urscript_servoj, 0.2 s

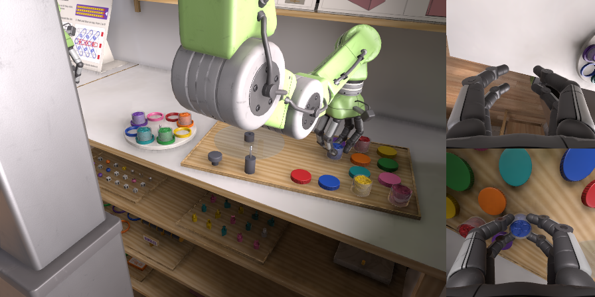R joints 8 -1 50 53 134 128 -15, 532 -258 837, 0 0 -100, -79 62 0, 18, tips 19 -17 146, 18 17 145, -18 17 146, -18 -18 146. L joints 50 -27 89 49 57 -144 110, 328 495 935, 0 0 -100, 23 -97 0, 40, tips 18 28 147, 18 -28 147, -18 -28 146, -18 28 147. Torso joints 723. Base. Camera -256 -385 1277, 74 43 -52, 51 -86 1
servoj([0.1366, -0.0182, 0.8801, 0.9249, 2.3460, 2.2350, -0.2675]) # right
rq_move(218) # right
set_thumb([0.019, -0.017, 0.146]) # right
set_index([0.018, 0.017, 0.145]) # right
set_middle([-0.018, 0.017, 0.146]) # right
set_ring([-0.018, -0.018, 0.146]) # right
servoj([0.8768, -0.4727, 1.5472, 0.8638, 0.9960, -2.5197, 1.9279]) # left
rq_move(174) # left
set_thumb([0.018, 0.028, 0.147]) # left
set_index([0.018, -0.028, 0.147]) # left
set_middle([-0.018, -0.028, 0.146]) # left
set_ring([-0.018, 0.028, 0.147]) # left
set_torso([0.723])
set_base([0.000, 0.000, 0.0000])

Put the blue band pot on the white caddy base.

servoj([0.1359, -0.0193, 0.8816, 0.9258, 2.3449, 2.2367, -0.2679]) # right
rq_move(250) # right
set_thumb([0.018, -0.006, 0.141]) # right
set_index([0.018, 0.000, 0.139]) # right
set_middle([-0.018, -0.001, 0.138]) # right
set_ring([-0.018, 0.000, 0.138]) # right
set_thumb([0.018, 0.029, 0.147]) # left
set_index([0.018, -0.027, 0.147]) # left
set_ring([-0.018, 0.029, 0.147]) # left
set_base([0.000, 0.000, 0.0001])
